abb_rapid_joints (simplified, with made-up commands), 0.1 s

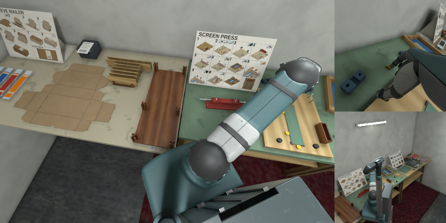R joints 71 64 66 8 33, 330 -708 38, 36 -4 -93, -12 -99 0, 45, tips 15 6 124, 15 88 125, 6 44 74. Torso joints 695. Base. Camera 3 149 766, 47 -18 -87, -35 -94 0
MoveAbsJ [71.4,64.3,66.0,8.2,32.9], v10, fine, tool0;
g_MoveTo 45.2;
Set_thumb [15.4,5.8,124.3];
Set_index [15.2,88.2,125.3];
Set_middle [6.4,43.7,74.4];
Set_torso [694.8];
Set_base [0.0,0.0,0.0];

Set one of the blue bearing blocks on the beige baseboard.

MoveAbsJ [70.0,68.3,58.7,11.3,32.0], v300, fine, tool0;
g_MoveTo 45.6;
Set_thumb [15.5,5.4,124.3];
Set_index [15.2,88.4,125.3];
Set_middle [6.4,44.0,73.6];
